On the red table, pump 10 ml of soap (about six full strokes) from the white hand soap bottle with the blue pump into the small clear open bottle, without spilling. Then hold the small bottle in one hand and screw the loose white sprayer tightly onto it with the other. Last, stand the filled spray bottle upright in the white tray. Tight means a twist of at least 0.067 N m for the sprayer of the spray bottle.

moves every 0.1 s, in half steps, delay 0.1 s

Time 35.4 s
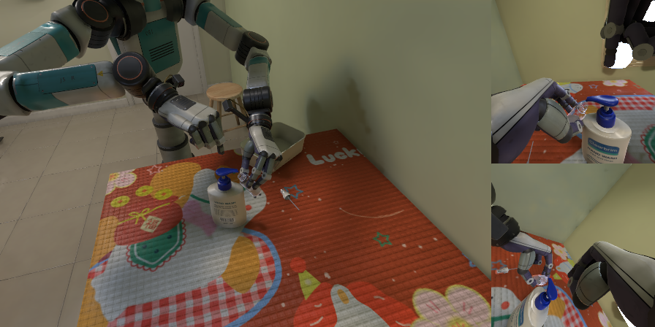C540 R483585360531593482580464453000t521545580i517553620m506537587r491531578l481532571e365551371 L498610362459577450446524581021t514471621i523435623m505434622r492471564l483469556e504572487

hold
Rt500500501i500502500
Rt499498512i498515503
Rt496480534i497535503
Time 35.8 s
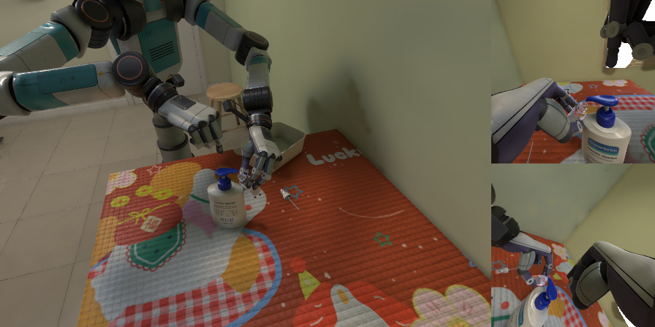C540 R483585360531593482580464453000t521545583i517554621m506537587r491531578l481532571e365551371 L498610362459576450446524581021t515471621i523435623m505434622r492471564l483469556e504572487

Rt494458540i498540501
Rt495448528i500537496l501500500
Ri500523495
hold
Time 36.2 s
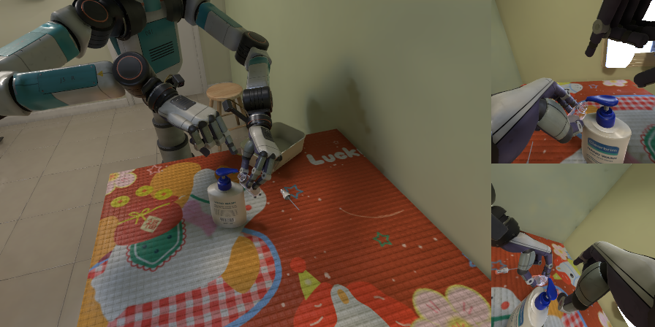C540 R483585360531593482580464453056t515497622i516599620m506537587r491531578l481532571e365551371 L498610362459576450446524581021t515471621i523435623m505434622r492471564l483469556e504572487

hold
hold
R509502508495492503500t500505500i500496501 L512500502
R524506515489486507500t500509500i500493502 L523500506503498500500e512482502
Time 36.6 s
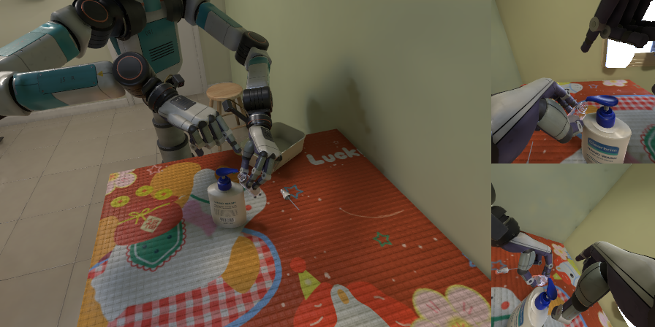C540 R483585360530593481582464455063t515492622i515602619m506537587r491531578l481532571e366552371 L499610362459577450446524581021t515471621i523435623m505434622r492471564l483469556e504572487

R536508522484480510500t500512501i500490503e535522493 L534500515
R541508526481476510500t500511500i500493502 L538502524503498503500
R544508529478474510500t500511500i500493501 L540504533500498513500
R544512529478472513500t500510500i500493501 L544506544498498524500
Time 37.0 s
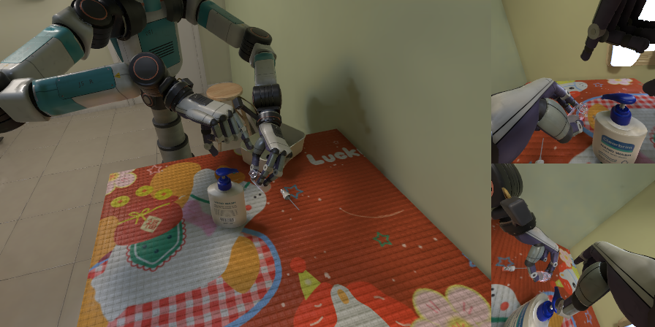C540 R492587365527592473591466475044t516505622i515592622m506537587r491531578l481532571e375557370 L507611367457576451444520580021t515471621i523435623m505434622r492471564l483469556e508570491

R542516527478472513500t500509500i500491501 L551508558496498530500
R541522526480474512500t500507500i500492501 L556508567496498533500
R542532527480474512500i500491501 L559510573495498535500
R544542529480474512500t499504500i499491500 L559510573495498535500
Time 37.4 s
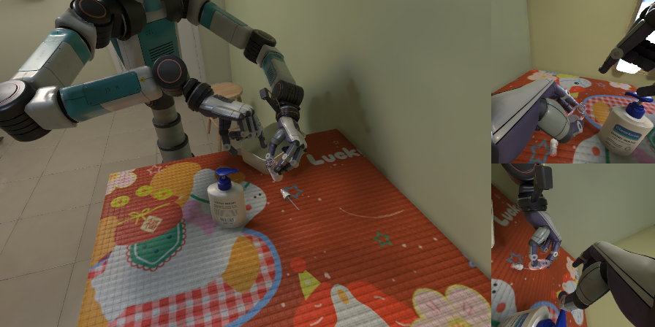C540 R501592370524590464596473499030t515515622i516582623m506537587r491531578l481532571e386563370 L518612380442562447439509578021t515471621i523435623m505434622r492471564l483469556e511577504

R544560529480474512500t499504500 L561512574495498535500
R544574529480474512500t500505500 L559510573496498533500
R542582527480472512500t501500500i500499500 L550508562497498529500e502518535
R542586527480472512500t501499499i501494500m500499499r500500499l501500499 L537506546496498523500e502510523
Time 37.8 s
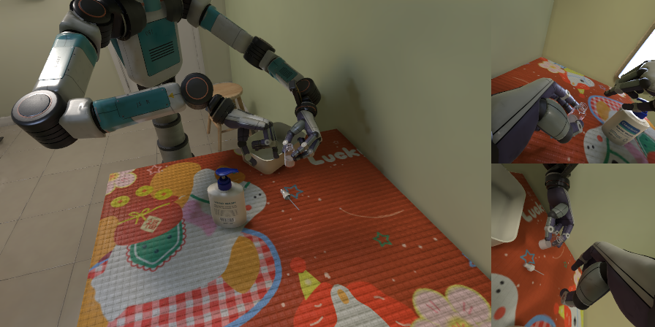C540 R511607376524586455596484522022t515519622i515576623m506537587r491531578l481532571e396570372 L530614395430544444436496577021t515471621i523435623m505434622r492471564l483469556e511584513

R542588527480474512500t500496500i500500501m501500500r499500500l501501500 L519504527
R539586528480474512500t500501500i500498500r499500500
R533574523482478509500t500503500m500500501r500500501
R526556519486484507500t500505500r501500500 Lt502474489m500513495
